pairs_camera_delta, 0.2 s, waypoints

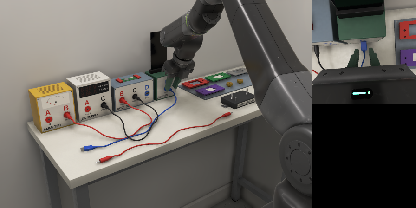R 59 -68 1284, -24 68 70, 82 -24 52, 27. Camera 535, 0 -91 -42

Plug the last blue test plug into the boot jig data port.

position x=+12 y=-7 z=-42 rotation rx=-0.1 ry=-3.2 rz=-1.4
